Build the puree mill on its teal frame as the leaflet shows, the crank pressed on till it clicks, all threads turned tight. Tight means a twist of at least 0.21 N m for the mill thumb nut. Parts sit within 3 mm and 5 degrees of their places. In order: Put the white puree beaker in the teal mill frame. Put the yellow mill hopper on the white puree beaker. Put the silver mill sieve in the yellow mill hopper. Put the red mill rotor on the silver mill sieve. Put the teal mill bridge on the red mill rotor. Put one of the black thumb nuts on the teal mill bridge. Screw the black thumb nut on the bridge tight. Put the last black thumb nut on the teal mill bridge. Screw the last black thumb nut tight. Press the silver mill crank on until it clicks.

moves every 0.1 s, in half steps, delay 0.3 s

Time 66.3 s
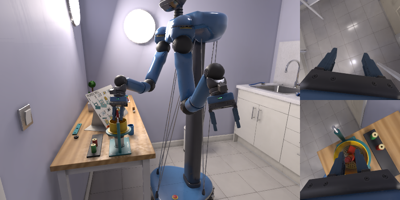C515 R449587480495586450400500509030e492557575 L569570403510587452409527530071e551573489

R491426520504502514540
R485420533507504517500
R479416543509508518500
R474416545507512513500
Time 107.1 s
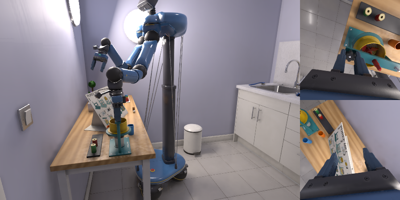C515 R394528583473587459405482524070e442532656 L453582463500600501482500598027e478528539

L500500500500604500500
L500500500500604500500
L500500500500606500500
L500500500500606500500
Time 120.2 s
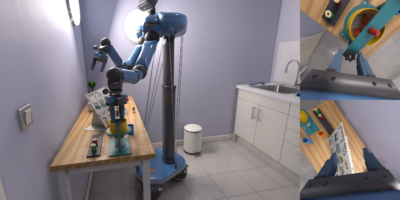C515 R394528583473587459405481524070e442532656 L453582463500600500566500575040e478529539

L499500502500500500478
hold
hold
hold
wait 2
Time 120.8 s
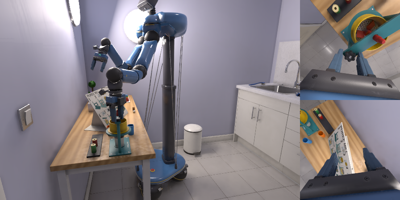C515 R394528583473587459405482524070e442532656 L453582463500600500559500581040e478529539

L500500500500508500500
L500500500500546500500
L500500500500586500500
L501500498500602500500
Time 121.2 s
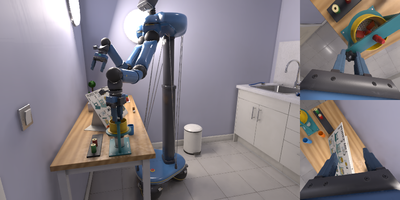C515 R394528583473587459405482524070e442532656 L453582463500600500560500580027e478528539

L501500498500604500500
L501500498500606500500
L500500500500606500500
L498500499500606500500
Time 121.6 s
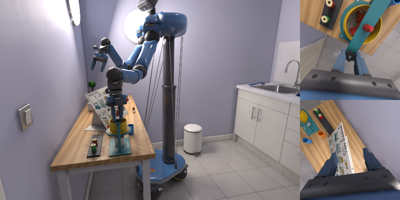C515 R394528584473587459405482524070e442532656 L453582463500600500598500520027e478529539

L498500499500606500500
L498500499500606500500
L498500499500606500500
L498500499500606500500
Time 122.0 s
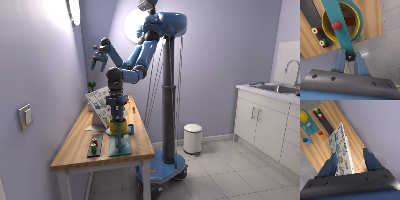C515 R394528583473587459405481524070e442532655 L454582463500600500582500443027e478529539

L498500499500606500500
L498500499500606500500
L498500499500602500500
L497500501500582500500
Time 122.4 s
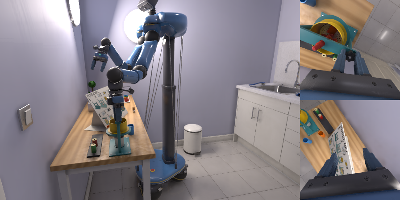C515 R394528583473587459405481524070e442532655 L454583463500600500515500401027e478529539

L497500501500556500500
L499500502500532500500
hold
hold
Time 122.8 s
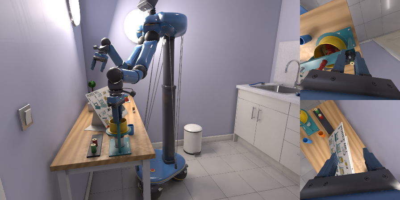C515 R394528583473587459405481524070e442532656 L453583463500600500460500408027e478529539

hold
hold
hold
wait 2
R493496505502496501500 L499500502500502500515
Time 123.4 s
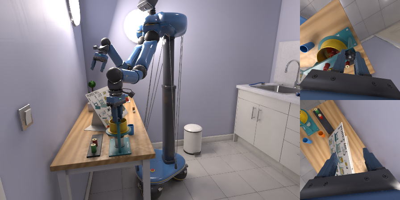C515 R394528583473587459405481524070e442532656 L453583463500600500452500412027e478529539

R482496513505492503496 L499498502
R466514523509486505500 L499484502
R452540531512480507485 L500466500498502499540
R441560539516476508500 L500450500493502501531
R437570542518474509489 L500444500491502504500
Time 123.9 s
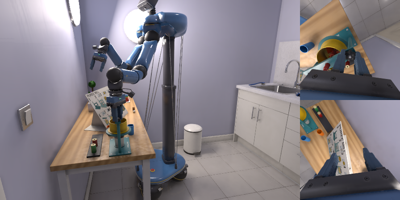C515 R390529586473588461404479517070e440532657 L453581463500600500452500412040e478529539

R438576540517472507500 L500454500499500502500
R442578537517472507500 L502468501508500497500
R444582534515474506500 L502482501508500497500
R445582532515474506500
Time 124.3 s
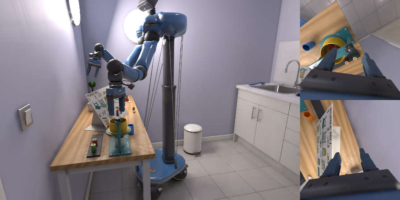C515 R377544594476591468404472495053e436535663 L453571463499600496451496413071e478529539

R447582533515474506500 L500500500
R450584535513474505500
R463584544514472503500
R477582553517470502500
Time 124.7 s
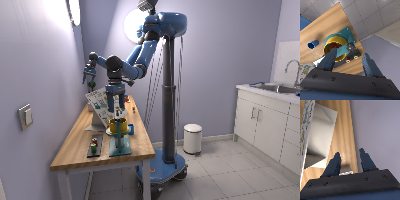C515 R363566603478594475410471469053e432536668 L453569463500600500451500413071e478527538

R493578562516468499500
R509576565516468499500
R521570572515468497500
R533564576516468495500
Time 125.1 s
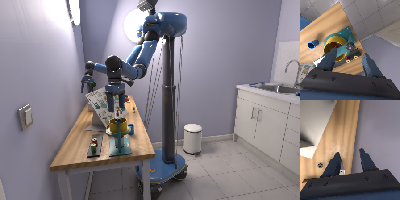C515 R358582613482597481418475448053e431538673 L453569463500600500451500413071e478527538

R541560578514470494500
R547556579514470494500
R549554580513470493500
R549556578513470493500
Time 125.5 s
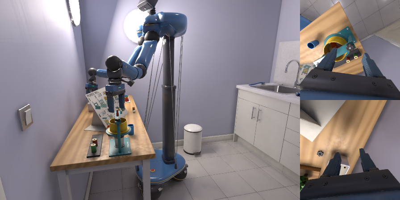C515 R366598632490599490435486425053e436546682 L453569463500600500451500413071e478527538

R547556574512472490500
R543556565509476491500
R529548547507482495500
R517538527505490496500
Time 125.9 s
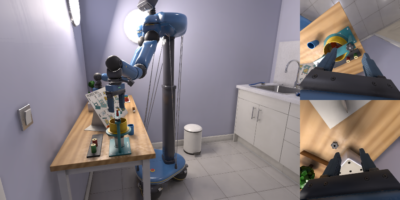C515 R375609647497600496451495413053e445553691 L453568463500600500451500413071e478527538

R507520513
hold
R500500500502500501500
hold
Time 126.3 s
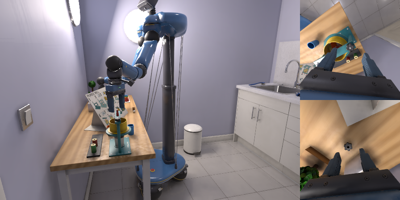C515 R380618654500600500459500409053e449555694 L453568463500600500451500413071e478527538

hold
R506510501497500501496
R511524501497500501490
R511540501
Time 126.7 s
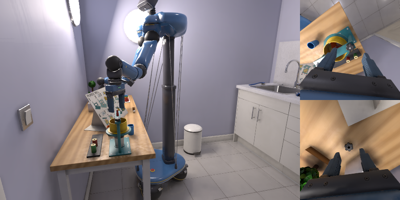C515 R380618654500600500459500409053e449555694 L453569463500600500451500413071e478527538

R504548500500500500489
R500542500
R498528499
R500514500
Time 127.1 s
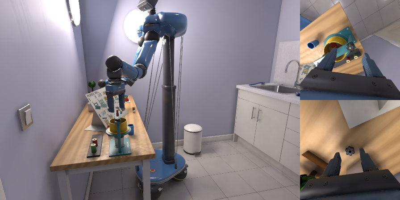C515 R382627654500600500459500409042e450555695 L453568463500600500451500413071e478527538

R502504501
hold
R500500500500500500476
R500500500
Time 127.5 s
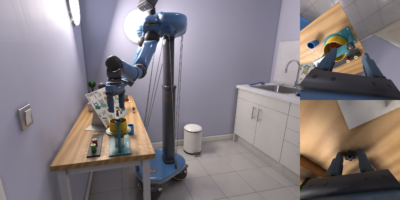C515 R382630654500600499459500409042e449555694 L453569463500600500451500413071e478527538

hold
hold
hold
hold
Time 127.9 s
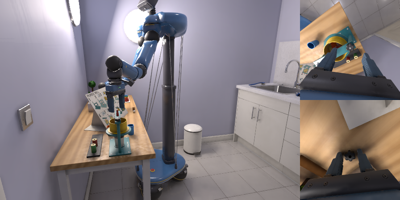C515 R382630654500600500459500409036e449555694 L453569463500600500451500413071e478527538

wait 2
R500476500500502500500
R498450499499504502500
R489428494496508503500
R480414487495514504500
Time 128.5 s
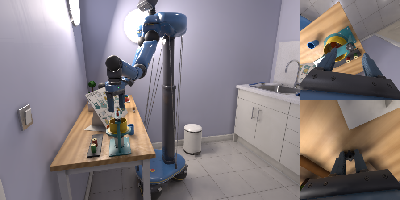C515 R382629654500600500459500409027e450555694 L453569463500600500451500413071e478527538

R466408475495520506500
R452412466492526507500
R444418461488530510500
R443420459485530512500
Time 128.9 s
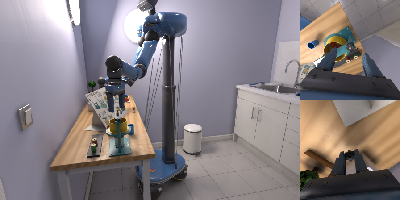C515 R378613652497600497451495413027e448555694 L453568463500600500451500413071e478527538

R452414459483524516500
R469406461481520519500
R496404469478516520500
R522404475479514518500
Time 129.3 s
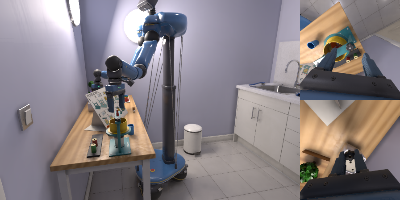C515 R366594643487598489434483427027e441551689 L453569463500600500451500413071e478527538

R542410479480520512500
R555416481481526506500
R561424482481528501500
R562432485481530497500
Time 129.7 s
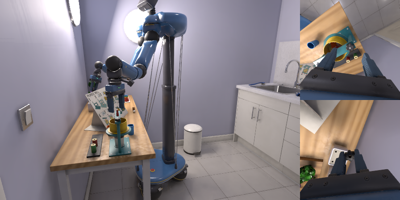C515 R367573636471593476429462440027e446553690 L453569463500600500451500413071e478527538

R561442487482528495500
R556454489482524495500
R540478492487518495500
R522498496493510496500
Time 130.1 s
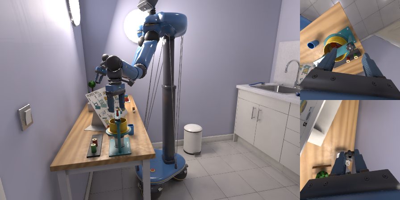C515 R380556633464588470419455463027e451554689 L453569463500600500451500413071e478527538

R510504498498504499500
R503502499500502500500
hold
hold
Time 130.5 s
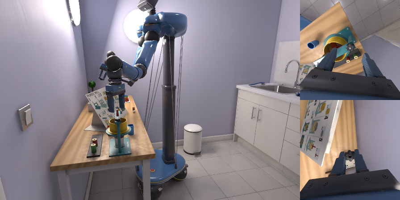C515 R388552631463587467414454477027e454555689 L453568463500600500451500413071e478527538

hold
B499501500
B498504500
B497507500
B496510500
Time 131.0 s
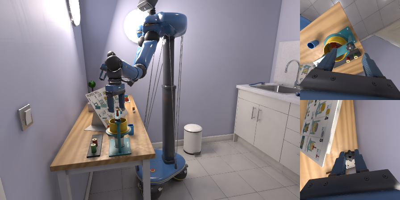C515 R388552631463587467414454477027e454555689 L453569463500600500451500413071e478527538

B495513500
B493516500
B492519500
B491521500
